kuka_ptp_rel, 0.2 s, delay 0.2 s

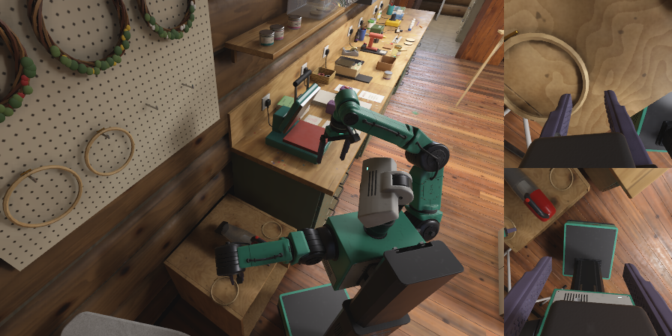R joints 155 4 -98 69 153 -110 71, 329 36 675, 0 0 -100, 0 -100 0, 80. L joints 5 94 -70 114 62 -34 45, 211 426 66, -8 -1 -100, 18 -98 0, 36. Torso joints 635. Camera -303 459 1320, 70 -14 -70, -20 -98 0

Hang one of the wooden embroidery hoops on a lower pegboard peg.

L: PTP_REL {A1 -0.28, A2 -2.64, A3 -0.17, A4 -2.75, A5 -0.77, A6 0.27, A7 -0.28}
